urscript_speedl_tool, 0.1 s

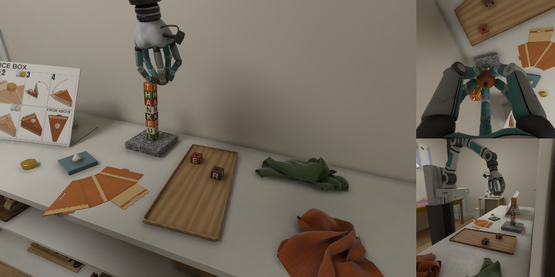R -127 131 638, 13 97 21, -99 13 5, 33, tips 0 -24 146, 23 -7 146, 15 20 146, -15 20 146, -24 -8 146. Base. Camera 431, 3 45 89, 100 -7 0

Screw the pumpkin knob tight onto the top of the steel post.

speedl(in_tool([-0.066, 0.030, -0.008, -0.14, 0.08, -0.65]), a=5)
rq_move(225)
set_thumb([0.000, 0.000, 0.000])
set_index([0.000, 0.000, 0.000])
set_middle([0.000, 0.000, 0.000])
set_ring([0.000, 0.000, 0.000])
set_little([0.000, 0.000, 0.000])
set_base([0.000, 0.000, 0.00])
